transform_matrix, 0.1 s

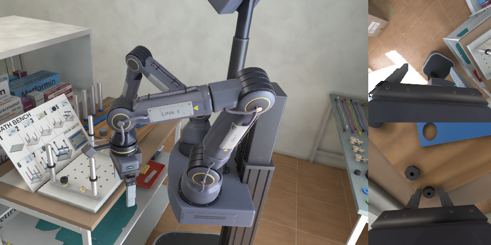R 391 -402 748, -8 9 -99, -74 -67 0, 46. L 299 347 1065, 0 0 -100, 43 -90 0, 110. Base. Camera 188 979 1618, -5 -88 -47, -100 1 8
right matrix: 0.665 -0.743 -0.083 0.391 -0.737 -0.670 0.088 -0.402 -0.121 0.003 -0.993 0.748; gripper: 0.046
left matrix: 0.904 0.428 0.001 0.299 0.428 -0.904 0.003 0.347 0.002 -0.002 -1.000 1.065; gripper: 0.110
base: 0.000 0.000 0.000

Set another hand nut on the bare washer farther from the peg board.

right matrix: 0.665 -0.743 -0.083 0.391 -0.737 -0.670 0.088 -0.402 -0.121 0.003 -0.993 0.747; gripper: 0.006
left matrix: 0.904 0.428 0.001 0.299 0.428 -0.904 0.004 0.347 0.002 -0.003 -1.000 1.065
